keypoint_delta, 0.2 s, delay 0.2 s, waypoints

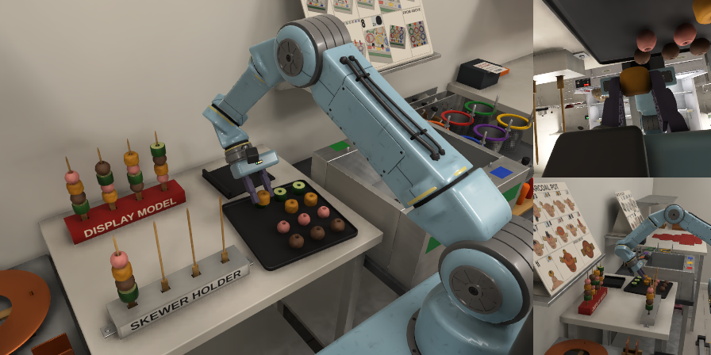R -19 583 762, 37 76 -53, 82 1 57, 28. Base. Camera 669, 0 57 82, 100 0 0

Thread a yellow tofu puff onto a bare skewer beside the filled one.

R449441442504501502497500497 B500500500
